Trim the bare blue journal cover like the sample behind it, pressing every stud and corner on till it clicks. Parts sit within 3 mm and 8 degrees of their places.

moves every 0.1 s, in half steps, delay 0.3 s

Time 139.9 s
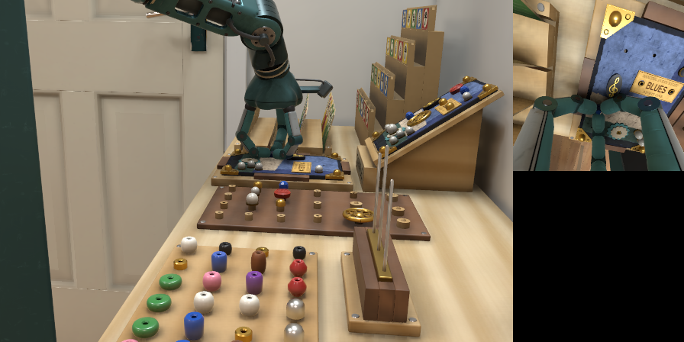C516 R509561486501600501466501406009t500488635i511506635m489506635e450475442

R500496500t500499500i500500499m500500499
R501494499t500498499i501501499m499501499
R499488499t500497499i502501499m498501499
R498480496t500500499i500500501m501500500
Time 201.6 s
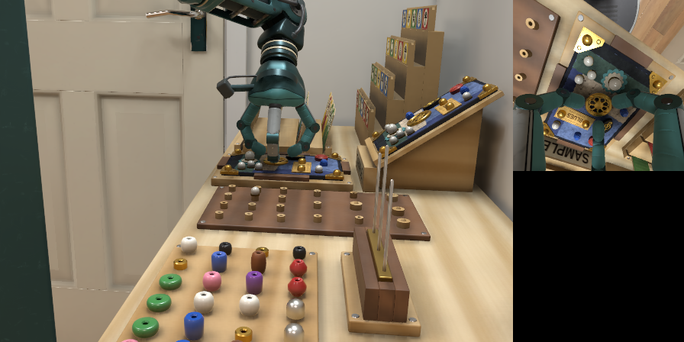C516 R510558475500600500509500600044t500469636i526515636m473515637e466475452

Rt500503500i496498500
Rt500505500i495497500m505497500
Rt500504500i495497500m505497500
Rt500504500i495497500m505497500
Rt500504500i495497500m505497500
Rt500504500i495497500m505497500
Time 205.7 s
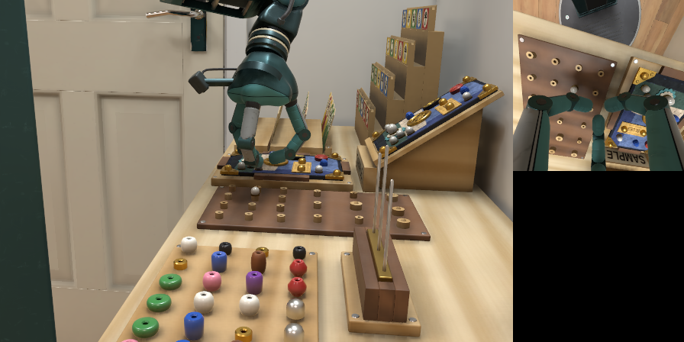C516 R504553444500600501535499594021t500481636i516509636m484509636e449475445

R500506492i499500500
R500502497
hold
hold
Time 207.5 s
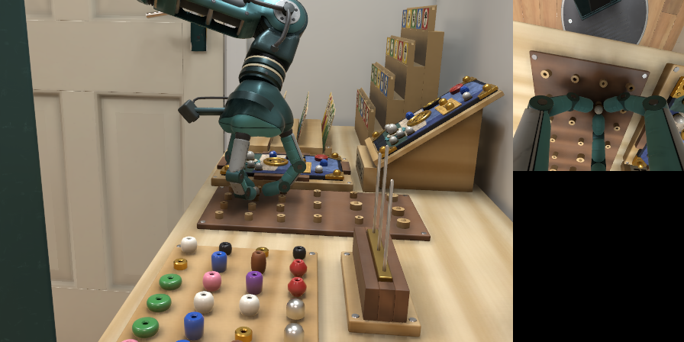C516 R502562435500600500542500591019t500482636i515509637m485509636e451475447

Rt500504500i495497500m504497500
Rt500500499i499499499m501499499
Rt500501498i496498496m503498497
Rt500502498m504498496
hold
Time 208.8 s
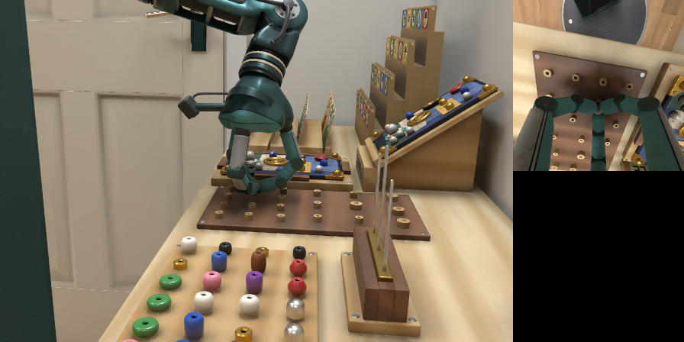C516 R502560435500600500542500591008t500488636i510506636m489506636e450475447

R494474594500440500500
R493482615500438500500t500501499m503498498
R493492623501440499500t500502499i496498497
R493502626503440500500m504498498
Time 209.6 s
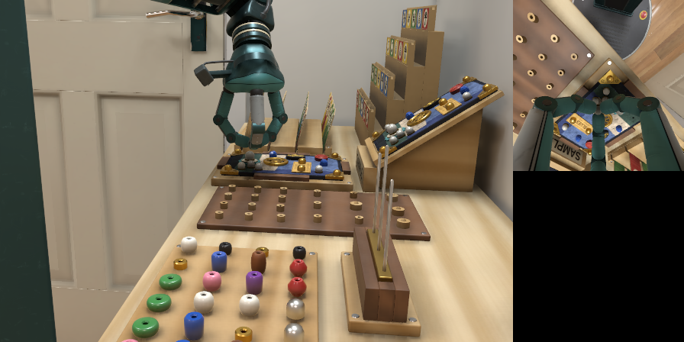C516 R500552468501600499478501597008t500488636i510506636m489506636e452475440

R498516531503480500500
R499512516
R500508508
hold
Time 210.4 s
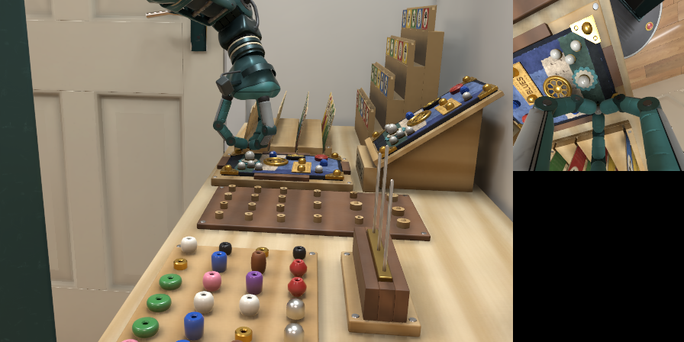C516 R499557487500600500443500582008t500488636i510506636m489506636e460476447

R501508499
R501514499
R500512500
R500508500
R500508500
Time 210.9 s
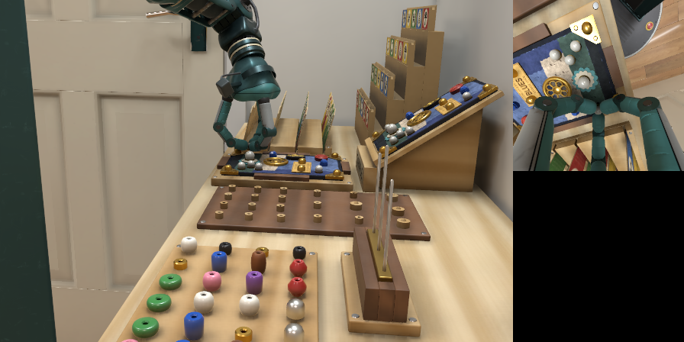C516 R499558487500600500443500582008t500488636i510506636m489506636e460476447

R500506500
R500504500
hold
hold
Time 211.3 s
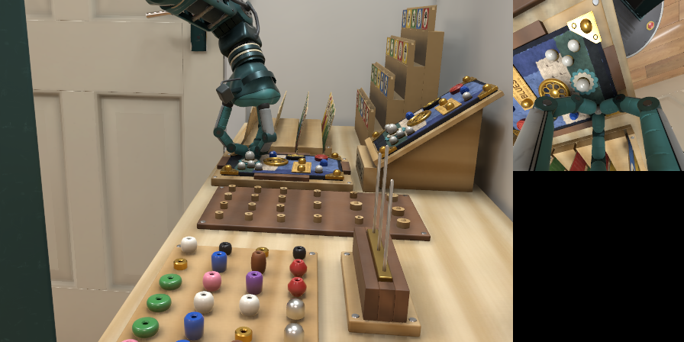C516 R499560487500600500443500582008t500488636i510506636m489506636e460476448

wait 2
R500502500t500506496i491494493m509494493
R500504500t500512491i483490485m517490485
R499510499t500516487i478487478m522487478
R499514499m522487478
R497520497
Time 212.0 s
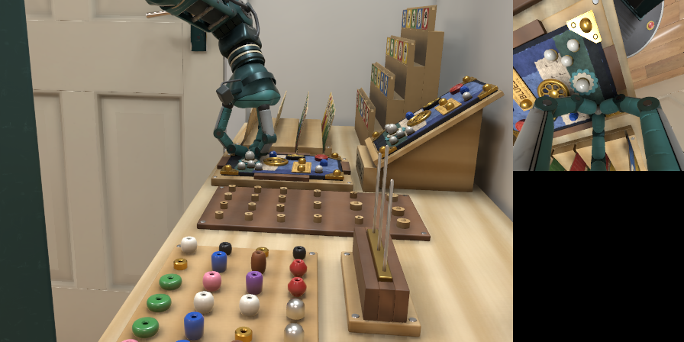C516 R499561487500600500443500582008t500488636i510506636m489506636e460476448

R497526497
R497526497
hold
hold
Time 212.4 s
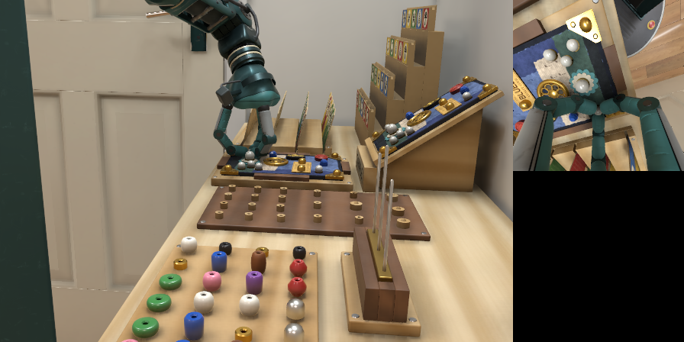C516 R499561487501600500443500582008t500488635i510506635m489506635e460476449

R499510499t500509494i487493491m513493491
R500498500t500500501i499500500m501500500
R500496500t500499500i501500500m499500500
R500494500t500498499i501501499
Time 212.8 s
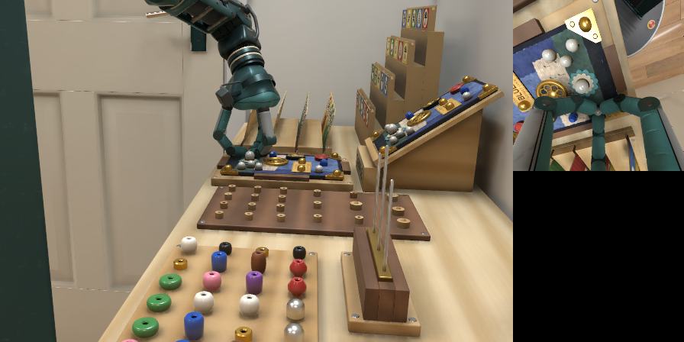C516 R499561487501600501443500582008t500488635i510506635m489506635e461476449

R499488499t500498499i501501499m499501499
R500478497t500500499i499500500m501500500
R501460499t500494501i505503501m495503501
R503442497t500488502i511506501m490506501
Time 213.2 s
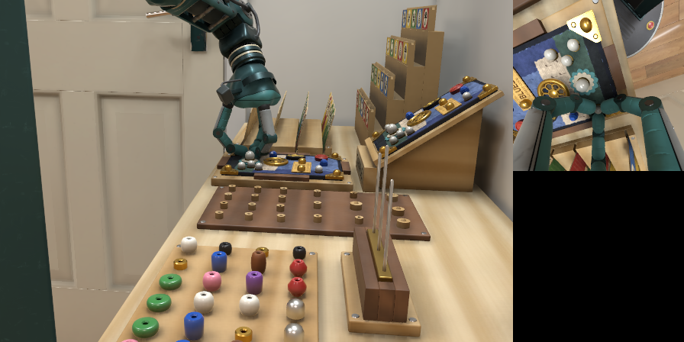C516 R499560487500600500443500582010t500486635i511506635m489507635e460476448

R505420489t500484502i515509501m485509501
R508404477t500485506i516509507m484509507
R513400463t500484513i516509514m484509514
R519412451t500489513i512507513m488507513
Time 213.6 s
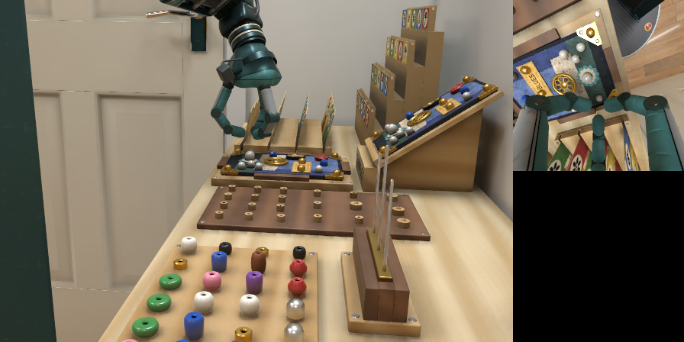C516 R499550486500600500443500582027t500477636i518510636m482510636e459476445

R523436444
R524460443
R520484453
R513500466
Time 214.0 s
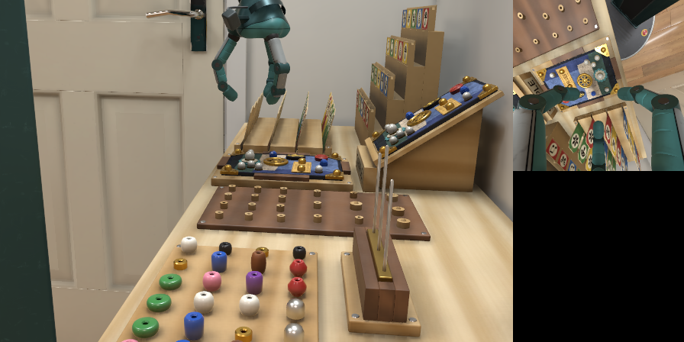C516 R502530478500600501443500582068t500459650i537521650m463521650e454475439

R508506480t500498500
R504506490
hold
hold
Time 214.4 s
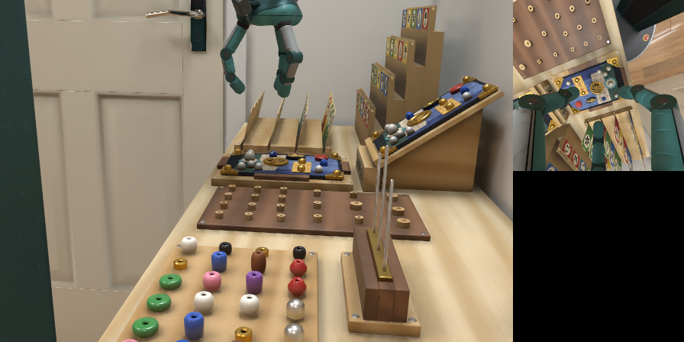C516 R506527469500600500443500582069t500458651i538522651m462522651e449474437

hold
hold
hold
hold
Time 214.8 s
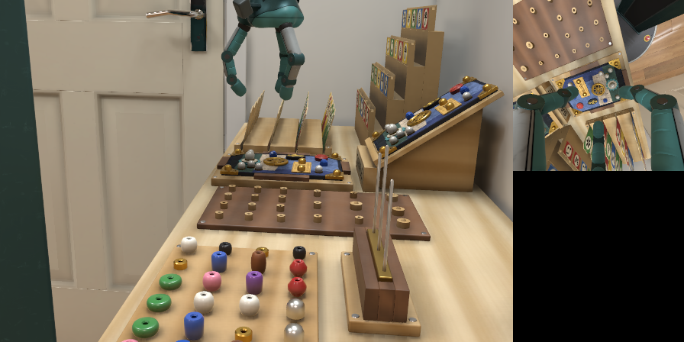C516 R506528468500600500443500582070t500457651i538522651m462522651e449474437

hold
hold
hold
hold
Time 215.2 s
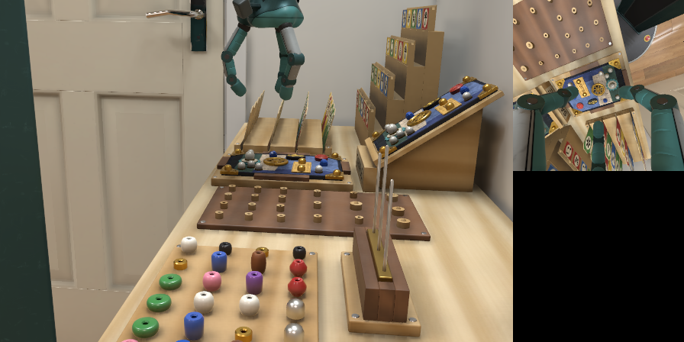C516 R506528468500600500443500582070t500457651i538522651m462522651e449474437

hold
hold
hold
hold
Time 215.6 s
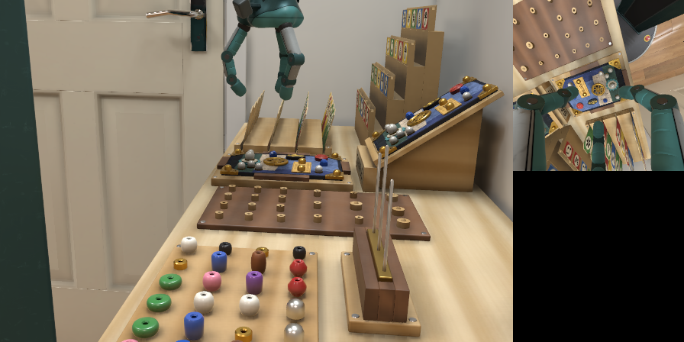C516 R506528468500600500443500582070t500457651i538522651m462522651e449474437

done
